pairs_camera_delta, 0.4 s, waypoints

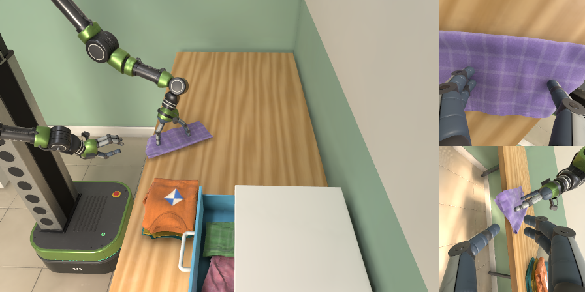R -420 2 1390, 84 -8 54, 35 -66 -66, 40, tips 0 -29 145, 12 28 146, -12 28 146. L -204 -37 1480, 12 84 53, -89 33 -32, 122, tips 0 70 146, 12 -69 146, -12 -69 147. Base. Camera 1765, -1 -74 -67

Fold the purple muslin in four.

R: grip=+1 thumb thumb_x=+0 thumb_y=+0 thumb_z=+0 index index_x=+0 index_y=+0 index_z=+0 middle middle_x=+0 middle_y=+1 middle_z=+0 | L: position x=-6 y=-2 z=+5 rotation rx=+0.8 ry=+11.5 rz=+10.6 grip=-1 thumb thumb_x=+0 thumb_y=-1 thumb_z=+0 index index_x=+0 index_y=+0 index_z=+0 middle middle_x=+0 middle_y=+1 middle_z=+1 | base forward=+0 left=+0 turn_left=+0.0
